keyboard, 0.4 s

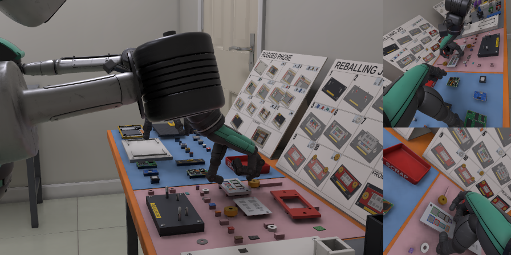R 90 313 897, 0 100 0, 97 0 24, 32, tips 16 15 108, 16 79 109, 7 44 74, -10 40 66, -21 39 60. L -66 245 1072, 7 96 -29, -79 23 57, 96, tips 15 12 123, 21 -106 124, 4 -106 125, -13 -107 122, -28 -104 102. Base. Camera 335, 0 21 98, 100 0 0

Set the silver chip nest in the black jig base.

R> f15
